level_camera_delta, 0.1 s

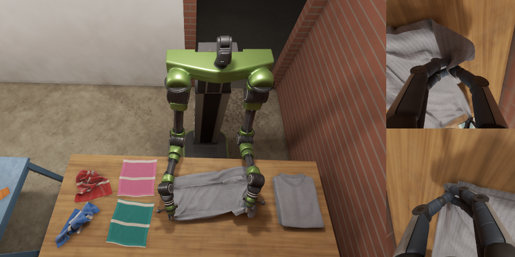R -134 1446 95, 0 93 -37, -36 35 87, 0, tips 0 -4 145, 12 6 147, -12 6 145. L 340 1362 138, 0 95 -31, -33 -29 -90, 0, tips 0 5 146, 12 -8 146, -12 -8 146. Base. Camera 2293, 0 89 46, 100 0 0

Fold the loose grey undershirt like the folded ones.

R498500508493499501500t500525485i500476488m500484492 L496489530494500499500t500472482i500522489m500520489 B500500500
